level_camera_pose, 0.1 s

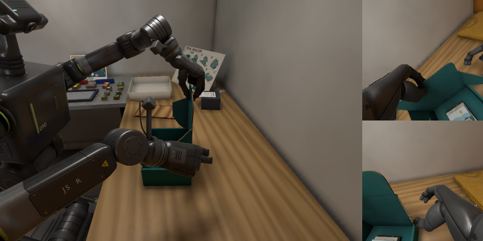R 26 364 424, 17 71 69, 97 0 -24, 48, tips 14 17 124, 23 79 125, 6 79 125, -10 40 66, -22 39 60. L 32 258 590, 1 100 -1, -100 1 8, 0, tips 16 -41 124, 23 -53 126, 8 -52 124, -10 -42 56, -22 -41 52. Base. Camera 539, 0 51 86, 100 1 0
R507591356517571569597500476048t500500500i500500500m500500500r500500500l500500500 L508564397501600499400501508000t500500500i500500500m500500500r500500500l500500500 B500500500

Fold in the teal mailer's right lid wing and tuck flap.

R505591363516571569597500477052t502495501 L508567397500600500400500508000t502470485i496517492m497512494l501501500
